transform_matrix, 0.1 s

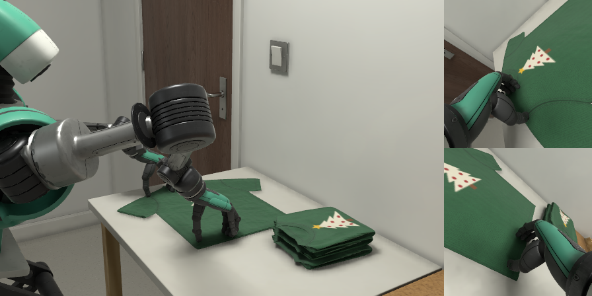R 501 -134 16, 1 1 -100, 100 -3 1, 60, tips 14 10 125, 21 84 126, 4 85 125, -12 85 122, -27 83 111. L 512 179 15, 1 -1 -100, -100 3 -1, 60, tips 15 -9 124, 21 -84 125, 4 -84 125, -12 -85 122, -27 -84 111. Base. Camera -91 -1097 593, 51 80 -30, 84 -54 1
right matrix: 0.025 1.000 0.007 0.501 1.000 -0.025 0.006 -0.134 0.006 0.007 -1.000 0.016; gripper: 0.060; thumb: 0.014 0.010 0.125; index: 0.021 0.084 0.126; middle: 0.004 0.085 0.125; ring: -0.012 0.085 0.122; little: -0.027 0.083 0.111
left matrix: -0.025 -1.000 0.012 0.512 -1.000 0.025 -0.008 0.179 0.008 -0.012 -1.000 0.015; gripper: 0.060; thumb: 0.015 -0.009 0.124; index: 0.021 -0.084 0.125; middle: 0.004 -0.084 0.125; ring: -0.012 -0.085 0.122; little: -0.027 -0.084 0.111
base: 0.000 0.000 0.000

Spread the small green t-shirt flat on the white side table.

right matrix: 0.026 1.000 0.005 0.501 1.000 -0.026 0.006 -0.134 0.006 0.004 -1.000 0.014; gripper: 0.061; thumb: 0.015 0.009 0.125; middle: 0.004 0.084 0.125; little: -0.027 0.087 0.109
left matrix: -0.026 -1.000 0.005 0.512 -1.000 0.026 -0.008 0.179 0.008 -0.005 -1.000 0.011; little: -0.028 -0.087 0.110
